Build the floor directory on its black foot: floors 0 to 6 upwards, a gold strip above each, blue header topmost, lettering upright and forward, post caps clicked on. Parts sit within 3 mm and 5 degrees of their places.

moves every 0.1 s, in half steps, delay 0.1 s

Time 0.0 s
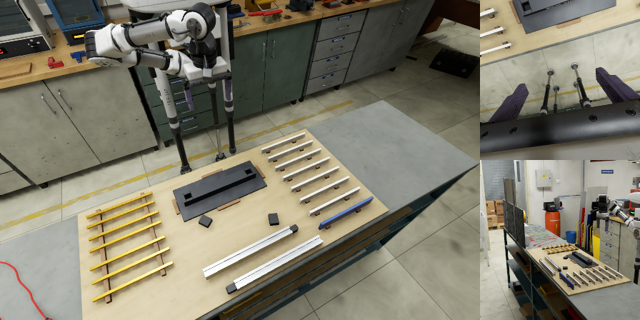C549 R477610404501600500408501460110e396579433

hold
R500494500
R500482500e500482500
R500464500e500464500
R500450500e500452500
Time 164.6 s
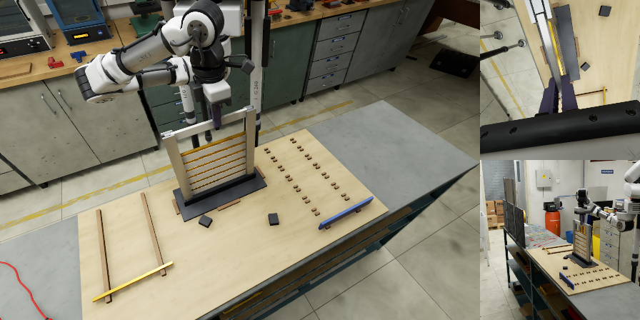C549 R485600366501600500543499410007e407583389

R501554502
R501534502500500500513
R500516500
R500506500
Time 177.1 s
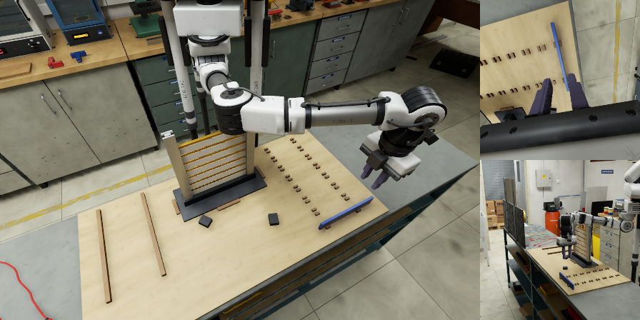C549 R584628339501600501543500410026e497584359

Re495434516
Re500428521
Re503430526
Re509432529
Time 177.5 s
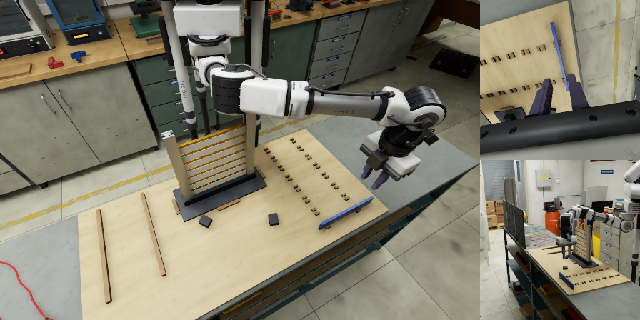C549 R584628339501600501543500410026e496572362

Re513436532
Re516438534
Re516446534
Re514462526
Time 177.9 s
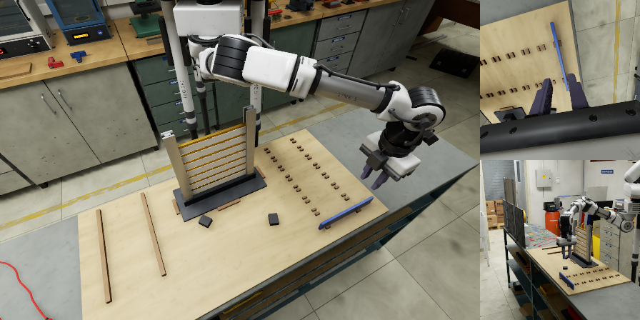C549 R584628339501600501543500410026e499559368

hold
R500500500
hold
hold
R500512500
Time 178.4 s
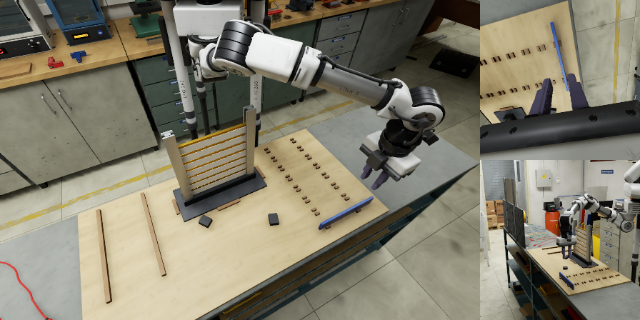C549 R584628339501600501543500410026e500554371

R500540500
R500570500500498500500
R500592500
R500602500
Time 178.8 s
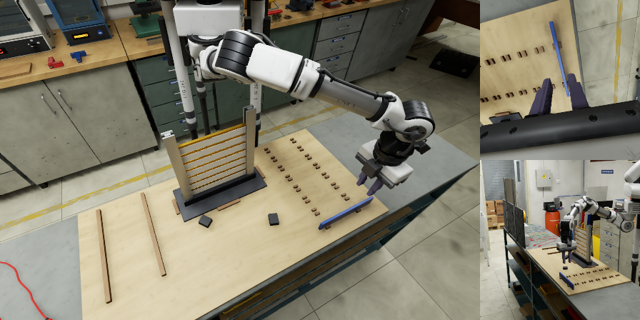C549 R584638339501600501544500410026e501558369

R501606502
R501598502
R501582502
R500562500
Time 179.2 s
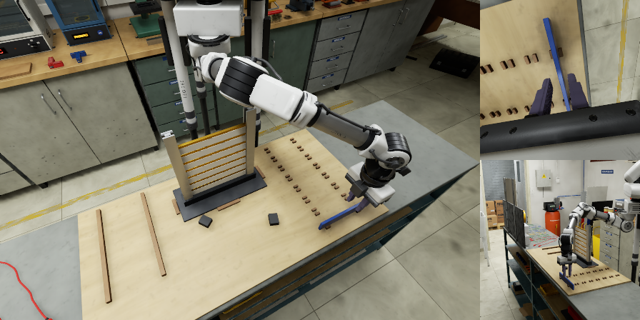C549 R584656339500600501544501410026e502569364

R500542500
R500526500500500500474
hold
hold
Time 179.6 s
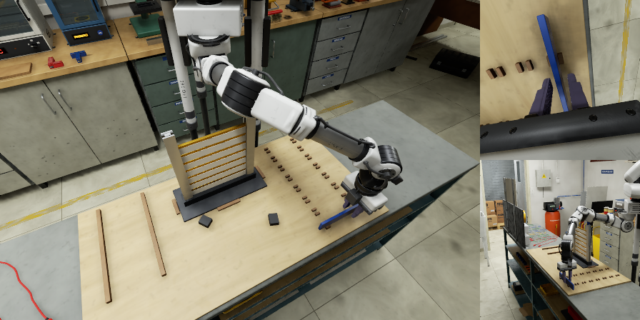C549 R584667340501600501544501410026e503575363

R500500500
hold
hold
hold
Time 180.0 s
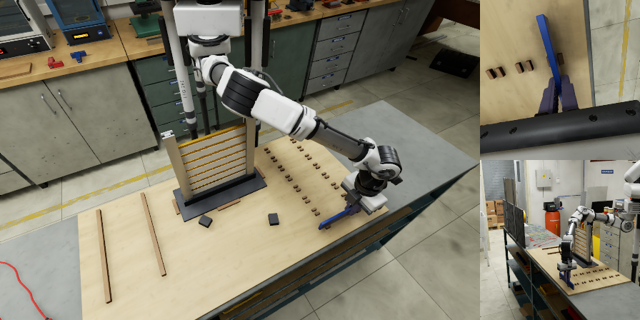C549 R584667340501600501544500410007e503575363

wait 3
R497486499
R496456500
R488424499
R476404502499500498500
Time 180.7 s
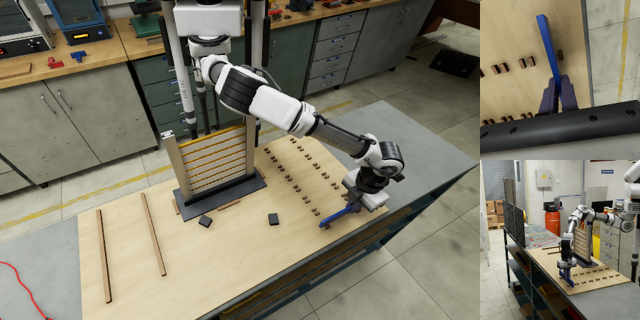C549 R584663339501600501544501410007e502573363

R465396503
R457394505
R454398507
R447402508
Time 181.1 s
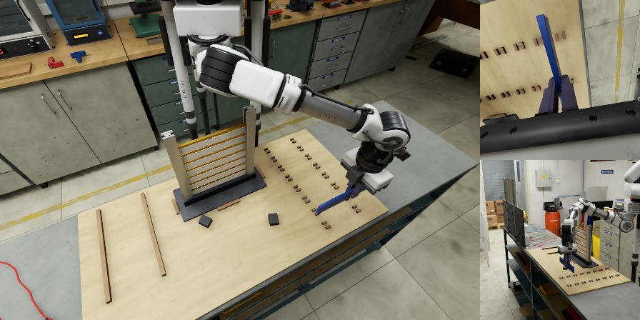C549 R576640340502600500544499410007e492562365

R442406511
R436410516502500499500
R429416520
R421424522
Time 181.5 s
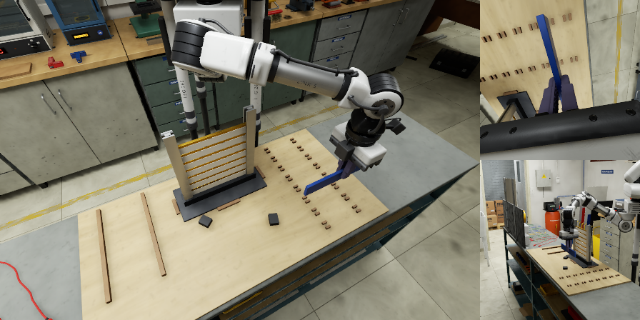C549 R564620343502600500544499410007e478552369

R415434523
R409442529
R403450532502500499500
R402456532
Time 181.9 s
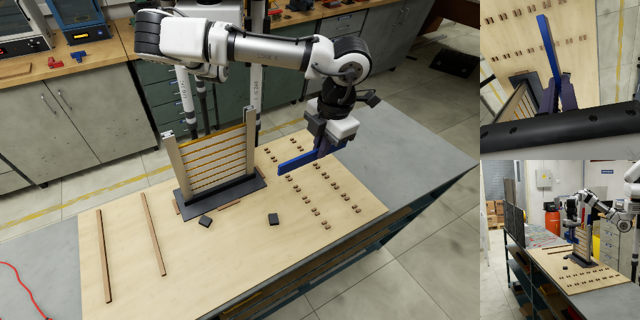C549 R546607348503600500544499410007e460548373

R401458531
R401460531
R399460532
R399462532502500499500
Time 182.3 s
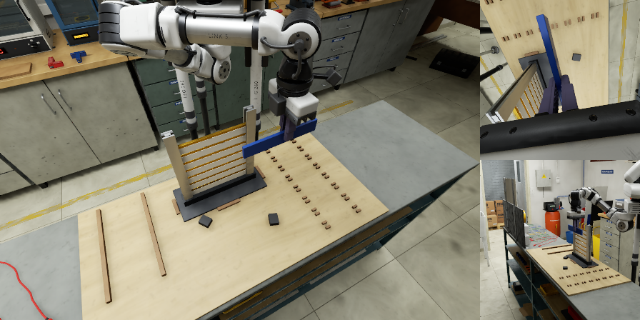C549 R525598354503600500544499410007e440547381

R399462532
R398464530
R396466531
R396466531502500499500
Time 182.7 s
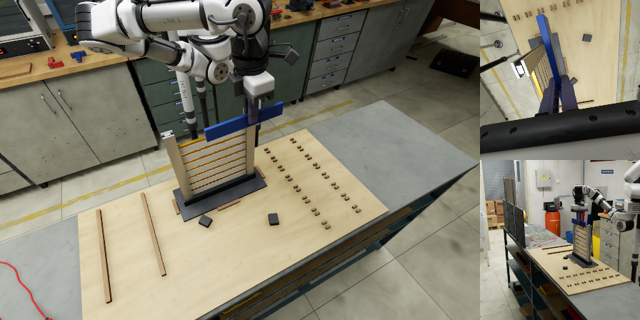C549 R504590361504600500544499410007e422551392

R406474528
R427494521
R452508512
R478510505
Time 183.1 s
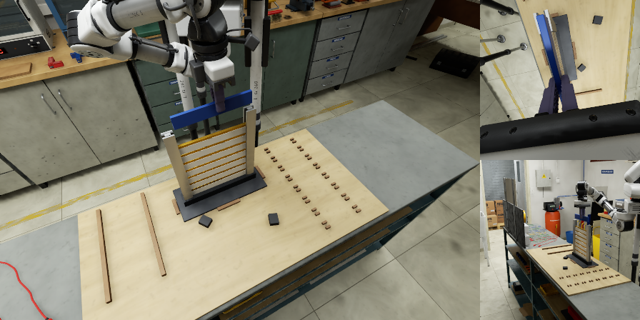C549 R487587366504600501544499410007e409557403

hold
hold
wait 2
R502502499
R504508498500502500500
